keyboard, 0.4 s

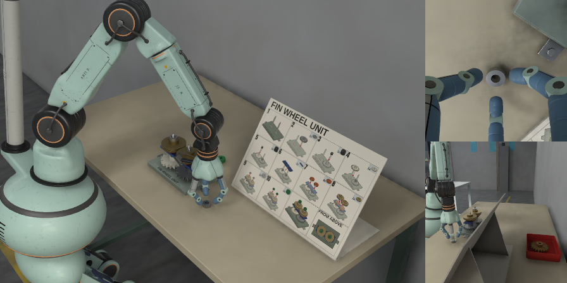R -8 1002 1273, 0 100 1, 78 0 62, 37, tips 0 -26 146, 23 13 147, -23 13 147. Base. Camera 1883, 0 54 84, 100 -1 0

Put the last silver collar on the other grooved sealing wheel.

> a1 f17 x15 thumb 0 4 0 index -3 -3 0 middle 3 -3 0
